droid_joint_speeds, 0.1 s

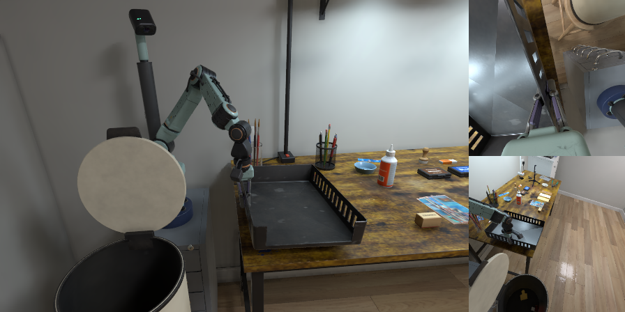R joints 8 34 -58 102 -45 46 -116, 271 -267 75, 3 -2 -100, -100 -2 -3, 3. Camera 220 -900 458, 4 93 -36, 100 -6 -4

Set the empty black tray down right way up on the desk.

[-0.10, 0.16, 0.06, 0.26, 0.12, -0.36, -0.07, 1.00]
